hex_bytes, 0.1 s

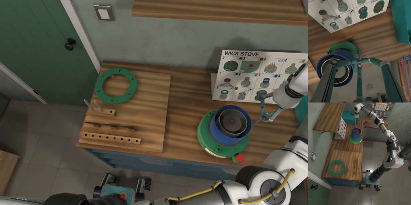R 439 780 322, 0 100 0, 57 0 -82, 7, tips 0 -9 200, 9 5 200, -9 5 200. Base. Camera 1893, -4 89 45, 100 4 0

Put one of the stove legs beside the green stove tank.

7FC7FA8137F87F67FEFFF800800800800800800800800800800800800
